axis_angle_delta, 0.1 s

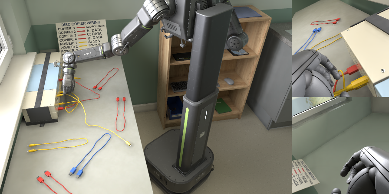R 337 -103 1063, 83 27 -49, 37 40 84, 13, tips 14 21 90, 14 58 91, 5 36 63, -9 34 56, -18 33 50. L 381 611 894, 14 28 -95, 90 -44 0, 14, tips 14 -21 90, 14 -58 91, 5 -37 62, -9 -34 54, -18 -33 50. Base. Camera -800 1030 1783, 59 -52 -62, -65 -76 1

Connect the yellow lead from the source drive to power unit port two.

right position: 0.0 0.0 0.0; rotation: 0.52 -0.83 0.20 0.1; gripper: 1.3; index: 0.0 0.0 0.0; middle: 0.0 0.0 0.0; ring: 0.0 0.0 0.0; little: 0.1 0.0 -0.1
left position: -1.4 -2.4 2.7; rotation: 0.58 0.73 0.35 0.3; gripper: 1.3; thumb: 0.0 0.0 0.0; index: 0.0 0.0 0.0; middle: 0.0 0.0 -0.1; ring: 0.0 0.0 0.2; little: 0.0 0.0 0.1
base: 0.0 0.0 0.0
